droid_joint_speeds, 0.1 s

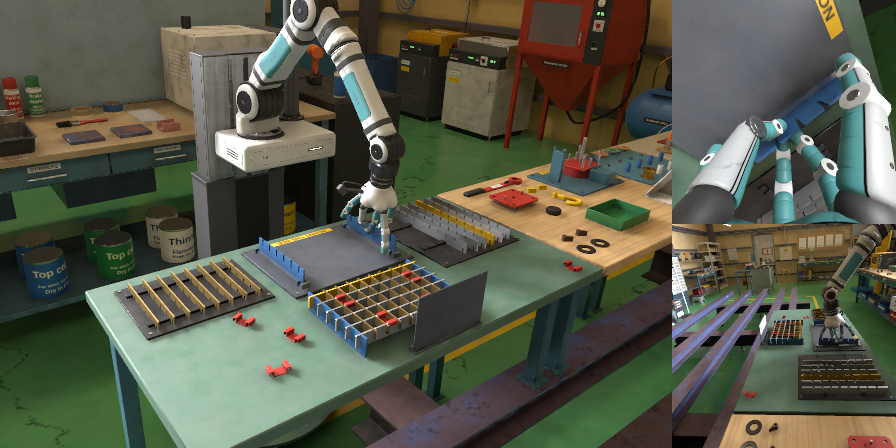R joints -9 34 110 6 48 -86, 500 94 42, -21 5 -98, 0 100 5, 1, tips 0 -8 146, 89 -29 145, 6 7 147, -6 6 147, -89 -29 145. Torso joints 721. Base. Camera 1586 -851 703, -73 55 -41, 59 81 3

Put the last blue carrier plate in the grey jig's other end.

[0.00, -0.03, 0.02, 0.00, 0.00, 0.00, 1.00, 0.000, 0.000, 0.000, 0.000, 0.000, 0.000, 0.014, 0.001, 0.010, 0.000, 0.000, 0.000, 0.000, 0.000, 0.000, 0.000, 0.000, 0.000, 0.00]
